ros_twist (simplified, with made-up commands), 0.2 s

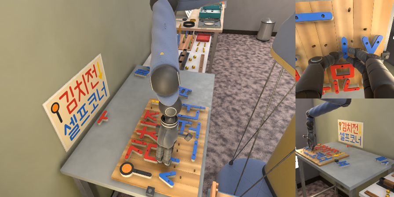R 643 178 40, 3 5 -100, 43 90 6, 8, tips 0 -15 176, 15 15 177, -15 15 177. Base. Camera 685 655 724, 4 -78 -62, -100 0 -5

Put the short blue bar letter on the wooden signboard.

twist: {linear: {x: 0.000, y: 0.000, z: 0.000}, angular: {x: 0.00, y: 0.00, z: 0.00}}
gripper: {position: 0.013}
thumb: {thumb_x: 0.000, thumb_y: -0.073, thumb_z: 0.025}
index: {index_x: 0.000, index_y: 0.061, index_z: 0.021}
middle: {middle_x: 0.000, middle_y: 0.062, middle_z: 0.020}
cmd_vel: {linear: {x: 0.000, y: 0.000}, angular: {z: 0.00}}
